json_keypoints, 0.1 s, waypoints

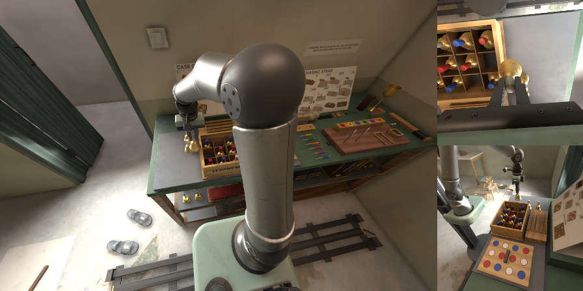R 468 166 213, 0 0 -100, 0 100 0, 16. Camera 7 136 702, 62 -12 -77, -18 -98 0
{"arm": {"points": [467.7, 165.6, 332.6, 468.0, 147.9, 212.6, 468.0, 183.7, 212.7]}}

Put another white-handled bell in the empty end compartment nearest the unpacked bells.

{"arm": {"points": [462.9, 122.3, 333.6, 463.0, 112.0, 213.7, 462.9, 132.0, 213.6]}}
